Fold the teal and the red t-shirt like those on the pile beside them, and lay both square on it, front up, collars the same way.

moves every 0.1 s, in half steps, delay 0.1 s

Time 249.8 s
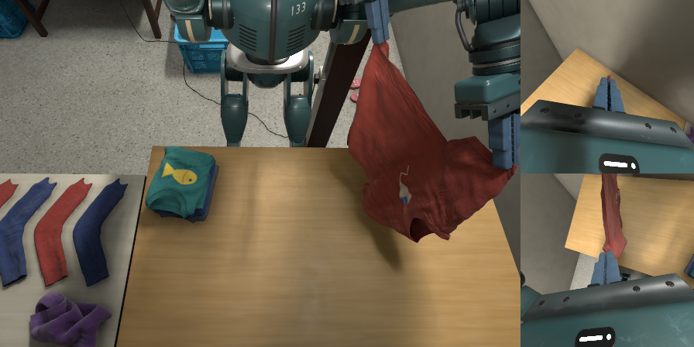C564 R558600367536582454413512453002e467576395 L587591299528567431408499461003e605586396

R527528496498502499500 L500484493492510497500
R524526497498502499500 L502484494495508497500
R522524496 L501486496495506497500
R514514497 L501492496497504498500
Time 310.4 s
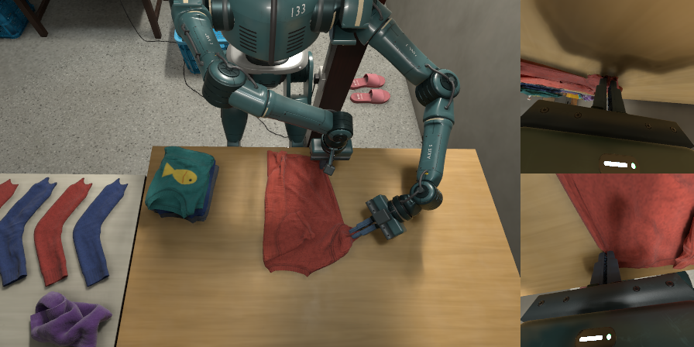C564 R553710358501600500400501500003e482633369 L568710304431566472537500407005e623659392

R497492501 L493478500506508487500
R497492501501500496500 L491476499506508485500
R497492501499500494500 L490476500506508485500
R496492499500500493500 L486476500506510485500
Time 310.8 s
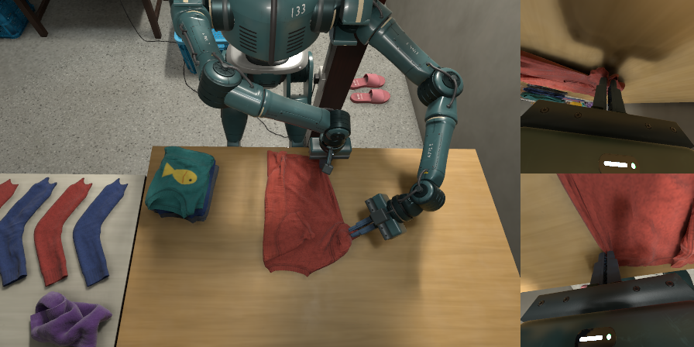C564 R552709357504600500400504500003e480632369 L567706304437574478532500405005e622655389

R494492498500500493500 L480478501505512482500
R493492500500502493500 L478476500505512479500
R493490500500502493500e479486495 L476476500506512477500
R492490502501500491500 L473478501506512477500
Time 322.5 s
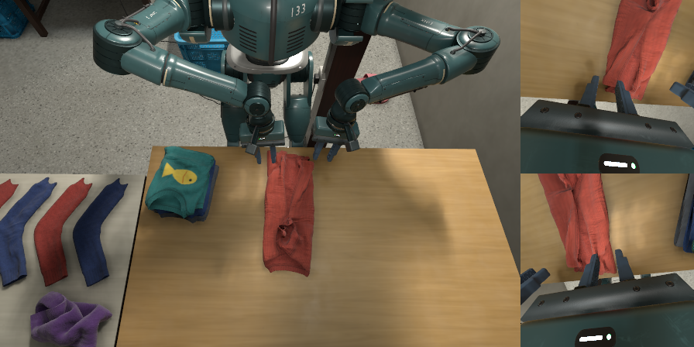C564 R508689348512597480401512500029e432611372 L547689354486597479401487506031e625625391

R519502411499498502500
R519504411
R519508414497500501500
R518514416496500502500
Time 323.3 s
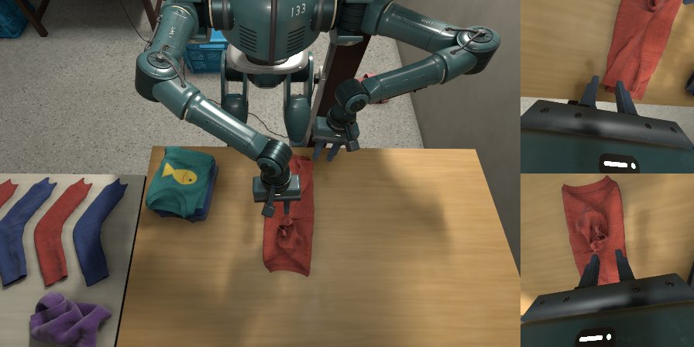C564 R516693311509597479400509498029e453626365 L547689354486597479401487506031e625625391

R512522450
R507512471
R502504489
hold
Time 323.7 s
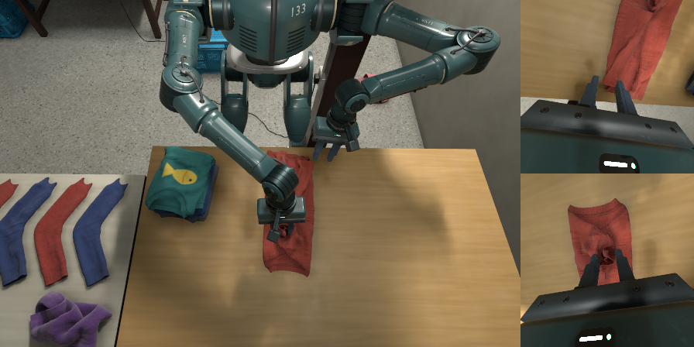C564 R518697302509598480400508498029e459631364 L547689354486597479401487506031e625625391

hold
R499510497
R499518497
R501526496500502500500
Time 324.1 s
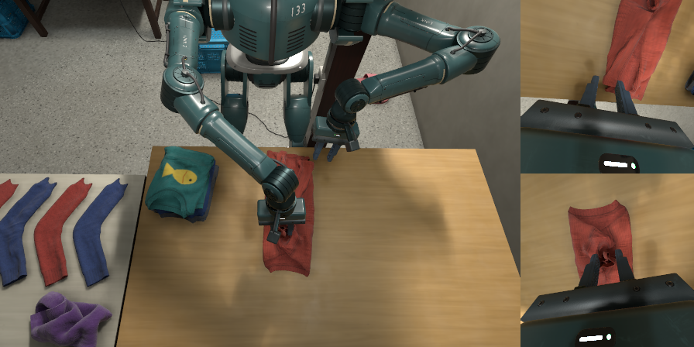C564 R518698302509597479400508498029e459631364 L547689354486597479401487506031e625625391

R499528494
R499526494
R501522496
R501512498
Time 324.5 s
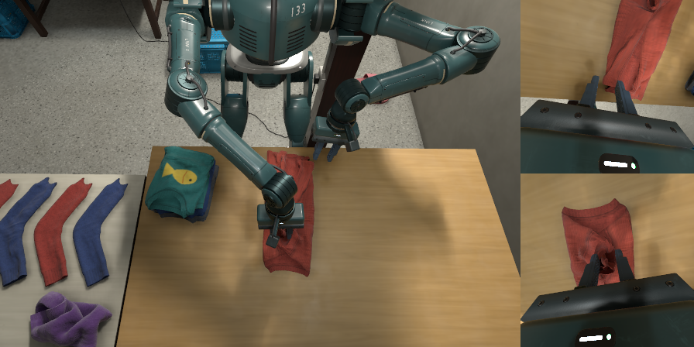C564 R518704301508597479400508499029e461635364 L547689354486597479401487506031e625625391

R500504500
hold
hold
R500500500500498500471
hold
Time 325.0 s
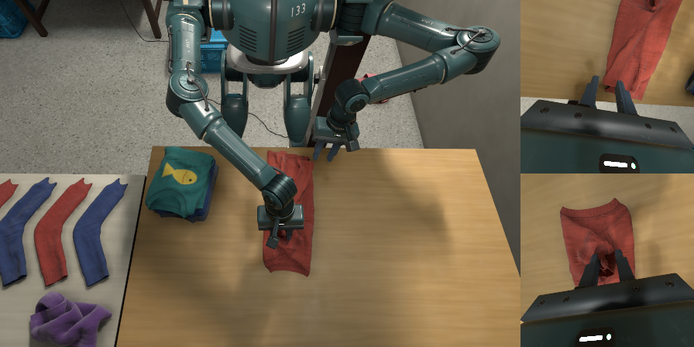C564 R518705301508597479400508499029e461636364 L547689354486597479401487506031e625625391

hold
hold
hold
hold
hold
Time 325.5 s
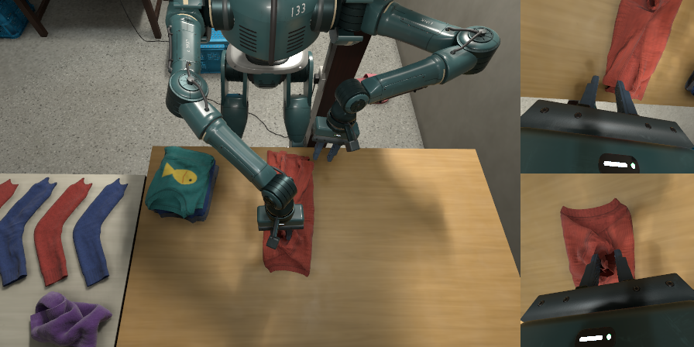C564 R518705301509597479400508498022e461636364 L547689354486597479401487506031e625625391

hold
hold
hold
R497498501499496494500
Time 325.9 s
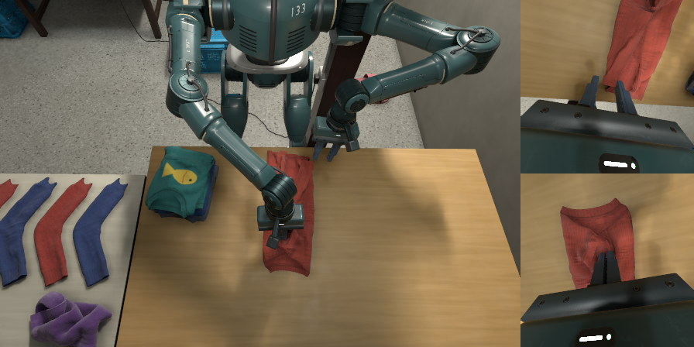C564 R518705301509597479400508498002e461636364 L547689354486597479401487506031e625625391

R493496500500494490500
R488496499499492487500
R489496502498492484500
R489496502498492482500
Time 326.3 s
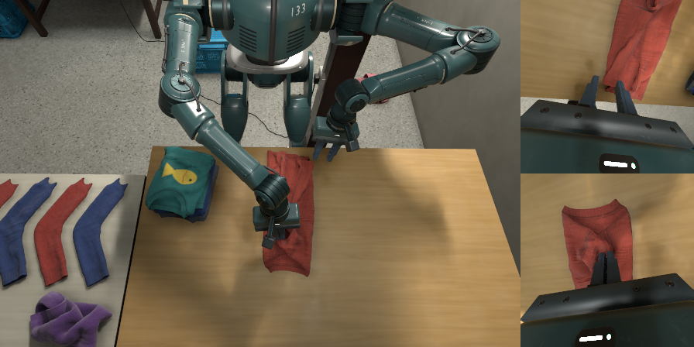C564 R516704301515597479401514494002e456636364 L547689354486597479401487506031e625625391

R487496501498490482500
R486498503496488481500e452502504
R486500503496488481500e451506505
R486500503496490481500
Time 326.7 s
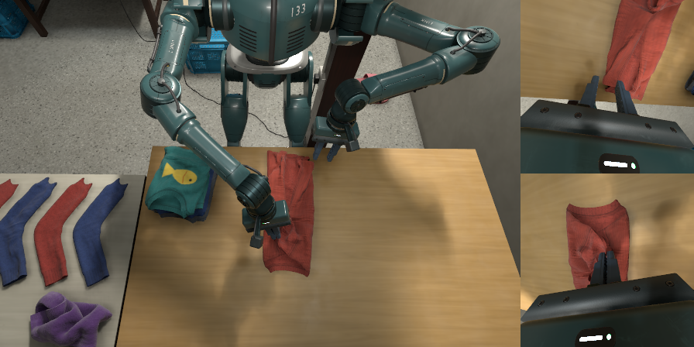C564 R514704301530593479405527486002e445636364 L547689354486597479401487506031e625625391

R486500503497490479500
R488506504496488481500
R489508502496490481500
R489508502495490482500
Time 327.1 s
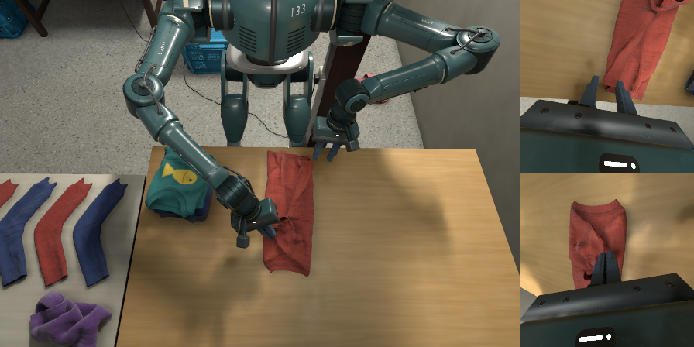C564 R511704302545587479411540478002e435641366 L547689354486597479401487506031e625625391

R489510502497490483500
R492510504497492486500
R493508503498494489500
R496504502497496493500
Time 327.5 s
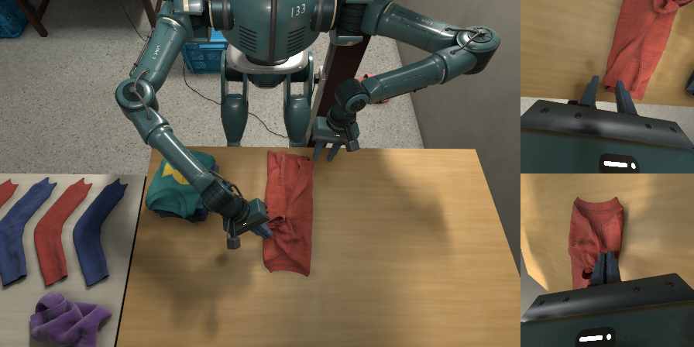C564 R509706302556580480418550471002e429647368 L547689354486597479401487506031e625625391

hold
hold
hold
L495500479498496506495
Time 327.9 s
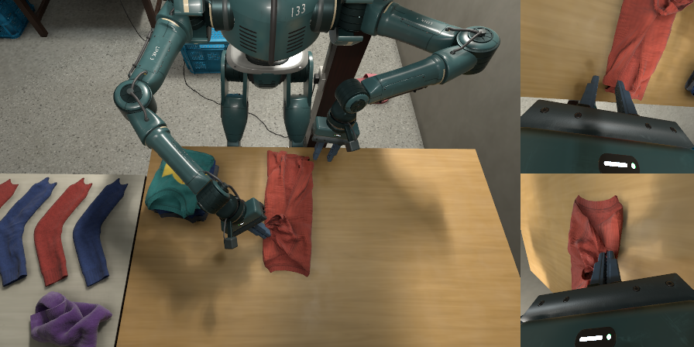C564 R508707303559578480420552469002e428648369 L547689354486597479401487506031e625625391

L486500459499492512500
L484502448500490514494
L481502446499488516500
L481502446498486518494
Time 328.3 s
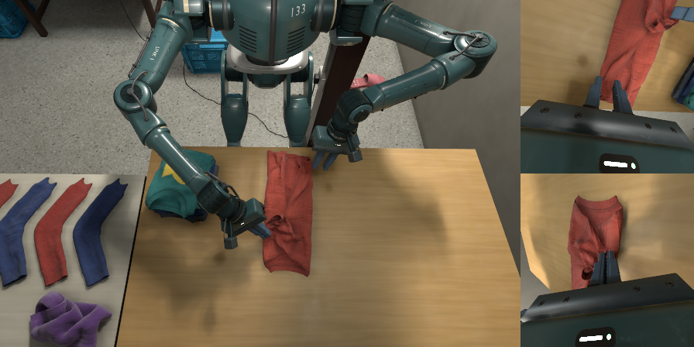C564 R508707303559579480420552469002e428648369 L544689346479595478402479500021e624627389

L478502444498486518500
L478504444497486519495
L477504441498484521500
L476504443497484522497e486512485
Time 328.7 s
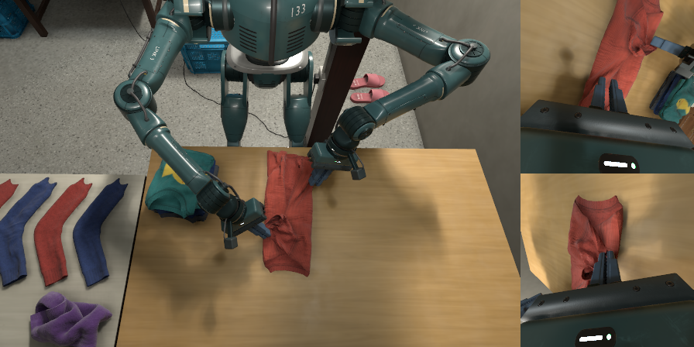C564 R508707303559579480420552469002e428648369 L539689333469591474407465490009e621630386

L474504442498484521500
L473508440497488515497
L471512439499494509500
L471518439
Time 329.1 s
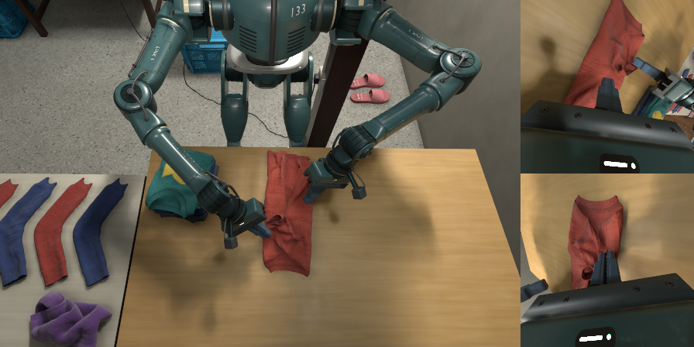C564 R508707303559579480420552469002e428648369 L533691319459586469414453481000e615634380

L470520441
L470524451
L473526465
L477530480
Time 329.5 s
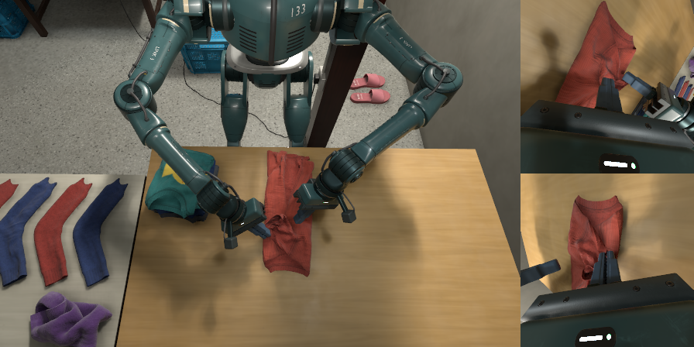C564 R508707303559579480420552469002e428648369 L526696308459586470414453481000e605638374

L480530491
L482528498
L482522502
L482516512
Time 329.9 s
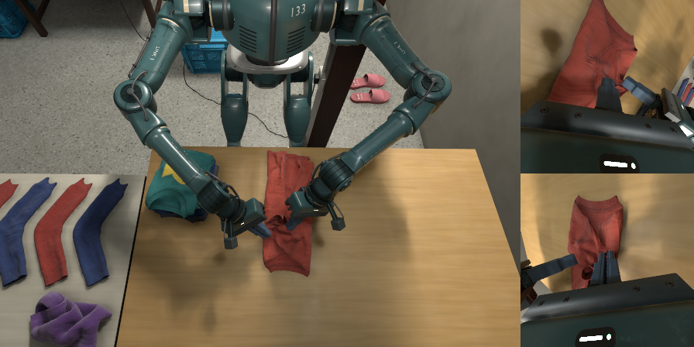C564 R508707303559579480420552469002e428648369 L523701307459586469414453481000e602640372

L480510523
L480506530
L481506531
L484506530
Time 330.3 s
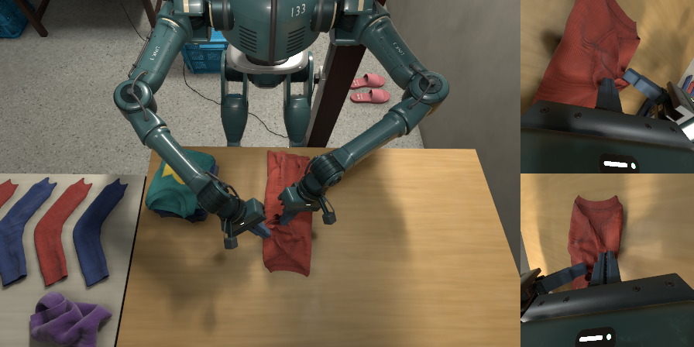C564 R508707303559579480420552469002e428648369 L518704313459586469414453481000e601641372

L484506528e498494499
L483506525e500490500
L485506526
L487504523
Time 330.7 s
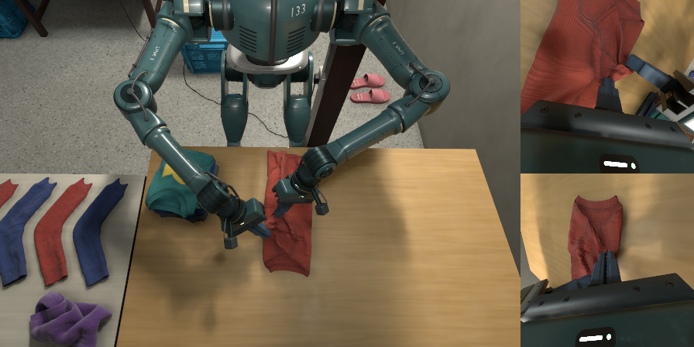C564 R508707303559579480420552469002e428648369 L515705318459586469414453482000e601640371

L489502519
L490502518
L493500517
L494496515
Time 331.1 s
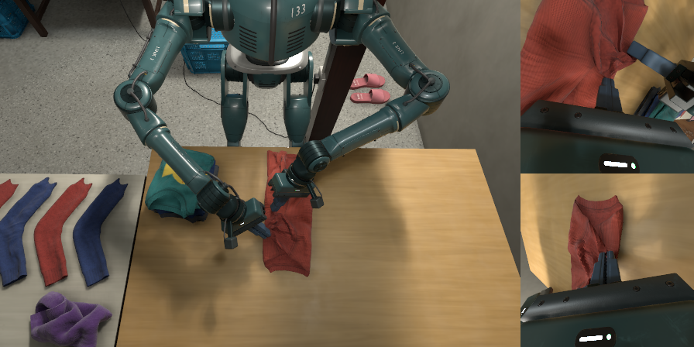C564 R508707303559579480420552469002e428648369 L513706322459586469414453482000e600640371

L497494515
L503488514
L509482516
L512474515
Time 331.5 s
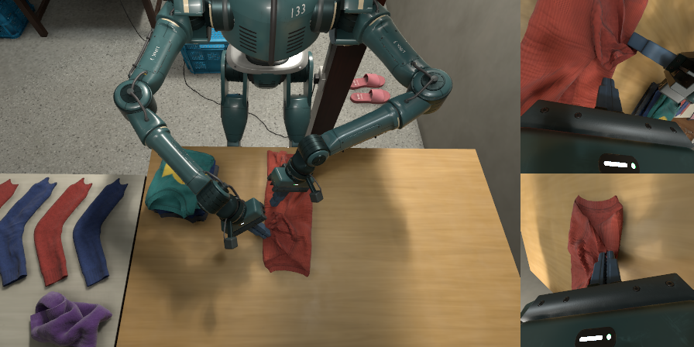C564 R508707303559579480420552469002e428648369 L513704326459586469414453481000e601639372

L514468515
L517464511
L517466511
L510478507
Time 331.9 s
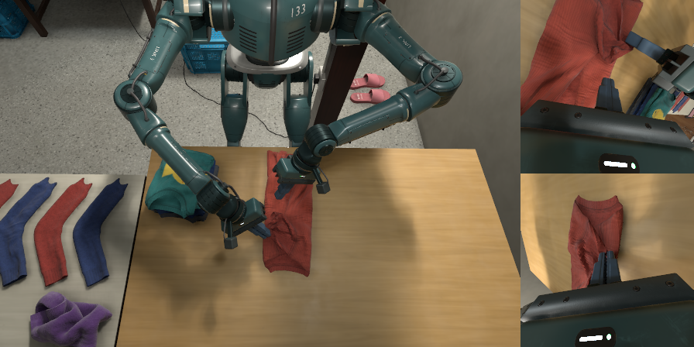C564 R508707303559579480420552469002e428648369 L517696329459586469414453482000e607634375

L503492502
L502500501500500500500
hold
R500500500500500500515
